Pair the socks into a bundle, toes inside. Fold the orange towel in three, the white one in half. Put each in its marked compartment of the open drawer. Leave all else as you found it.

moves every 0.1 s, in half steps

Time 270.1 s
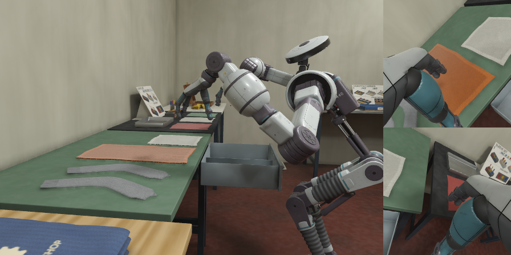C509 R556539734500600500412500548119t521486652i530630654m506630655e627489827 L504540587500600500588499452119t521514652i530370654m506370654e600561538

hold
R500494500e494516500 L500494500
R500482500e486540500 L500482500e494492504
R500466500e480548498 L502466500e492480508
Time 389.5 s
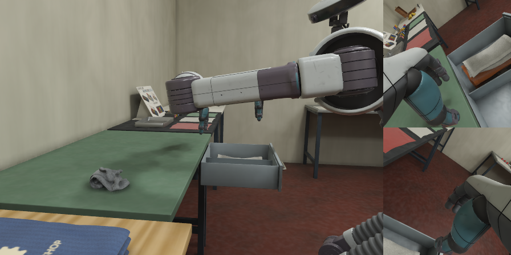C509 R595554700500600505514495599070t522513653i530603654m506604655e707498667 L513563640499600505482505402070t522487653i530397654m505397654e495512501

L440498399e474498401
L440496399498502498500e480502402
L440498397496502498500e484502402
L440498397e488500404
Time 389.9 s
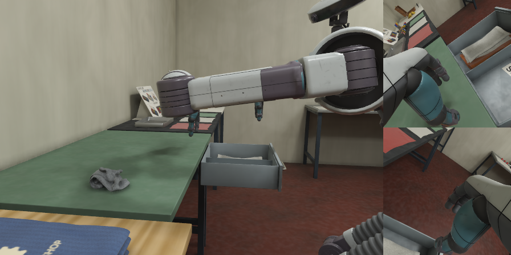C509 R595554700500600505514495599070t522513653i530603654m506604655e707497667 L501562619500600504480504402070t522487653i530397654m505397654e491512480

L440498399498502498500e492500404
L440496399498504500500e496498406
L440496399e500498408
L440496399e504498410
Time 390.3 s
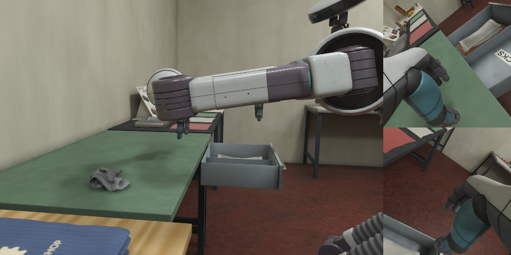C509 R595554700500600505514495599070t522513653i530603654m506604655e707498667 L489561598500600504479503402070t522487653i530397654m505397654e490512460

L440496399498502498500e508498412
L440496399e510494418
L440498399498502500500e514498418
L440496401500502500500e516496420
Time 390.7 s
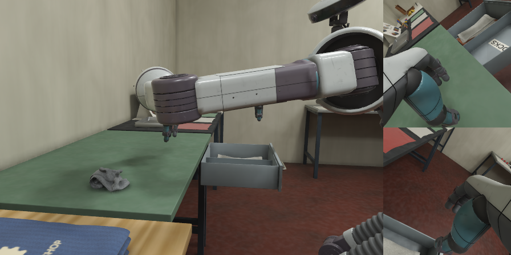C509 R595554700500600505514495599070t522513653i530603654m506604655e707497667 L476560576500600503477503403070t522487653i530397654m505397654e492512442

L442496401500502500500e516492428
L442496399498502500500
L442494399498502500500
L440494401498502500500
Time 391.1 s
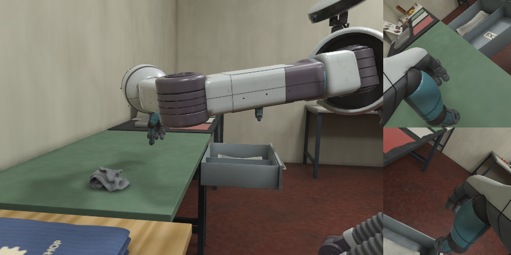C509 R595554700500600505514495599070t522513653i530603654m506604655e707497667 L464559555500600503476503403070t522487653i530397654m505397654e496511427

L440496401498502500500e519490444
L442496401498504500500e519486448
L442494401e519488452
L442494399e519492456
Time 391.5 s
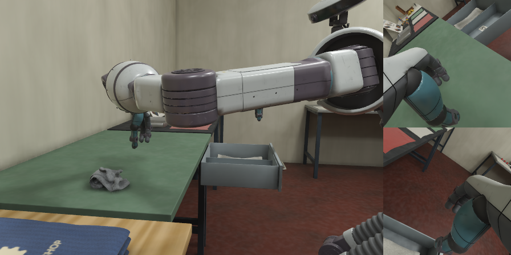C509 R595554700500600505514495599070t522513653i530603654m506604655e707498667 L452558534500600503474503404070t522487653i530397654m505397654e500509415

L442496399498502500500e517492462
L442494401e515492468
L442496403498502500500e515494472
L444498403498502500500e513494476
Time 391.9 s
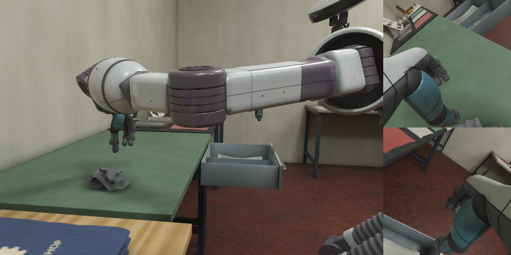C509 R595553700500600505514495599070t522513653i530603654m506604655e707497667 L440557513500600503472503404070t522487653i530397654m505397654e504508407

L444502407498502500500e510492480
L450508415498502500500
L461518437
L475524457
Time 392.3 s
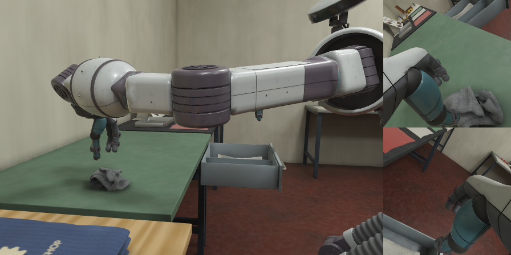C509 R595553700500600505514495599070t522513653i530603654m506604655e707498667 L430559498501600503471503404070t522487653i530397654m505397654e506507404

L488518480
hold
hold
hold
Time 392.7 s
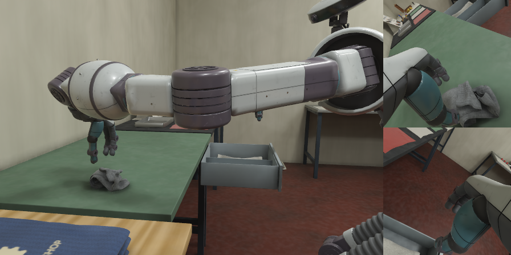C509 R595554700500600505515495599070t522513653i530603654m506604655e707498667 L430561496500600502471502404070t522487653i530397654m505397654e506508404

L500522502t500503500i500497500m500497500
L500544500t500507500i500493500m500493500
L500560500t500510500i500491500m500490500
L498560500t500511500i500490500m500489500
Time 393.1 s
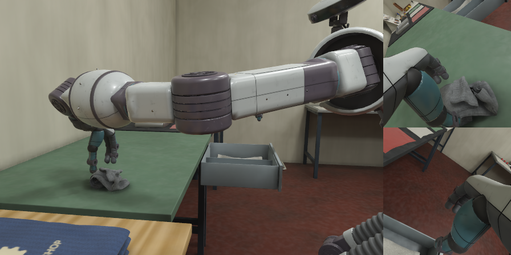C509 R595554700500600505514495599070t522513653i530603654m506604655e707498667 L430570496500600502471502404087t521496653i530389655m505388654e506510404

L500562500t500511500i500489500m500489500e498514506
L502558500t500511500i500490500m500490500
L502546502t500510499m500490500
L500532502t500508499i500492499m500491500
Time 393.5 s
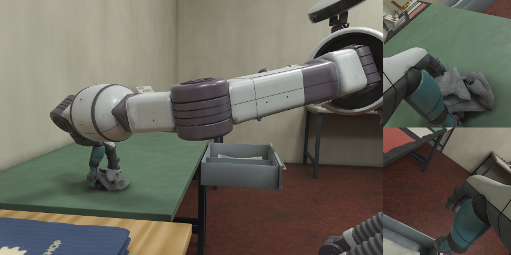C509 R595554700500600505515495599070t522513653i530603654m506604655e707498667 L430581496501600502471502404113t521509653i530376655m505375654e506514405

L498516500
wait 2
Lm501500500
hold
Lt501501500
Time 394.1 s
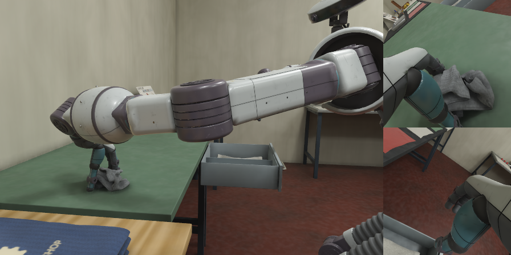C509 R595554700500600505515495599070t522513653i530603654m506604655e707498667 L430582496500600502471502404119t521513652i530371654m506370654e506515406

hold
hold
L500504500
L500508500
hold
L500508500
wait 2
Lt500496501i500507501m500504500
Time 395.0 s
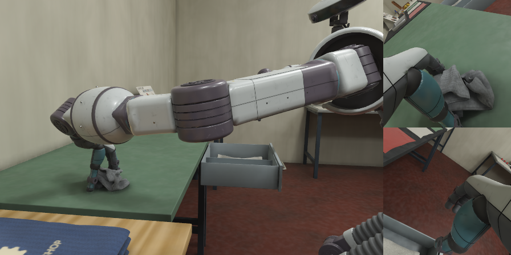C509 R595554700500600505515495599070t522513653i530603654m506604655e707498667 L430582496500600502471502404119t521513652i530371654m506371654e506515406

Lt500492501i500510501m500508500
Lt500489501i500511500m500511500
Lt500486501i500510500m500513501
Li500510500m500514501
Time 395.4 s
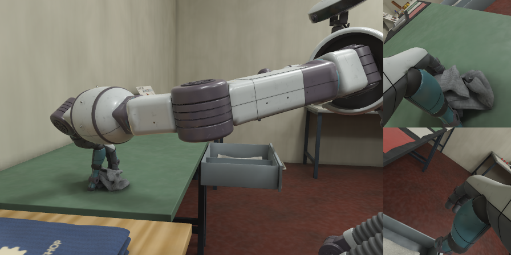C509 R595553700500600505514495599070t522513653i530603654m506604655e707498667 L430582496500600502471502404102t521507654i530386655m506381654e507515406

Li500510500m500513501
Lt501490500i500511500m500512500
Lt501489501i500511500m500512500
Lt500486501i500511500m500512500
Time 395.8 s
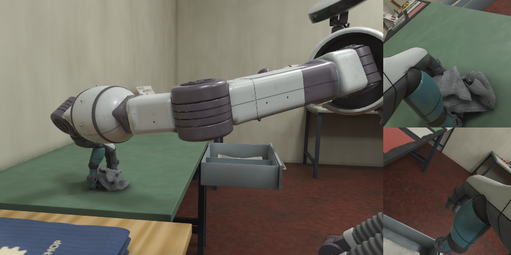C509 R595554700500600505515495599070t522513653i530603654m506604655e707498667 L430582496500600501471501404083t521501653i530398655m506396654e506514406

Lt500485501i500512500m500511500
Lt500486500i500512500m500511500
Lt501487500i500511500m500511500
Lt501487500i500505500m500505500
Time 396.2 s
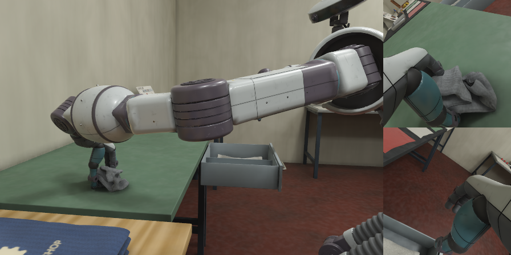C509 R595553700500600505515495599070t522513653i530603654m506604655e707498667 L430582496500600501471501404060t521491653i530411655m506410655e506514406

Lt501487500i500505500m500505500
Lt501486500m500504500
Lt501486500
Lt500486500
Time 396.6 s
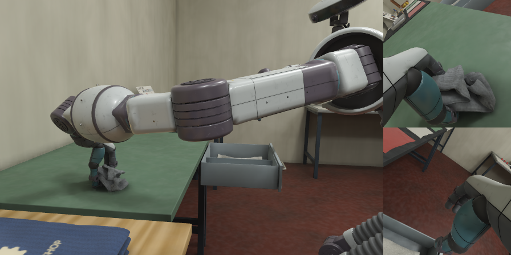C509 R595553700500600505514495599070t522513653i530603654m506604655e707498667 L430581496500600501471501404049t521483653i530413655m506413655e506514406

Lt500486500
Lt501492499i500506499m500503499
L500514502502502498500t502480497i500514497m500508498
Lt503469493i500521494m500512497
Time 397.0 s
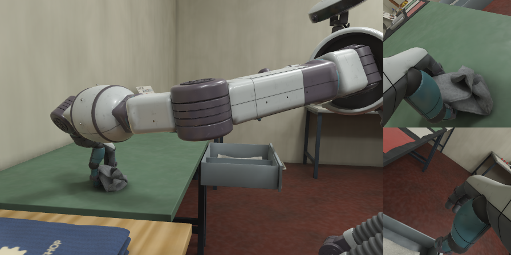C509 R595553700500600505515495599070t522513653i530603654m506604655e707498667 L430582496500600500470500404030t521472652i530423653m506419653e506514406

Lt503469492i500518494m500511497
Lt502482495i500511497m500508498
Lt501494499i499506499m500504500
Lt500500501i499503500m500501501
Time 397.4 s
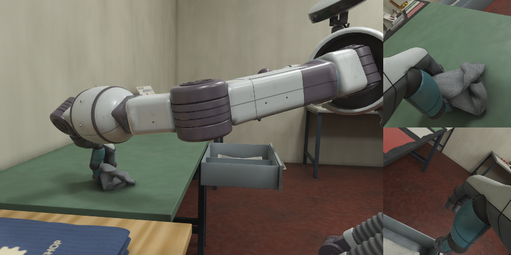C509 R595553700500600505515495599070t522513653i530603654m506604655e707498667 L430582496500600501470501405012t522460650i530428652m506426652e506515406

Lt500502501i500503500m500501501
Lt500503502i500503501
Lt500503502i500502501m500502501
Lt500503502
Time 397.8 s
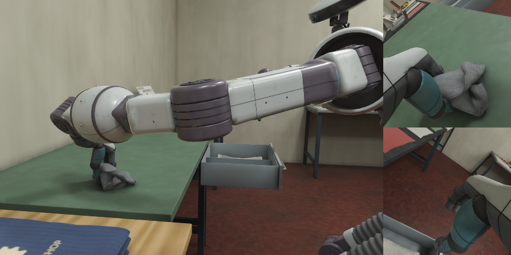C509 R595553700500600505515495599070t522513653i530603654m506604655e707498667 L430582496501600501470501405015t522463652i530428654m506426654e506515406

hold
Li500502500m500502500
hold
Lt500502501
Lm500502500
L500504498
L500488498
L498466498m500502499
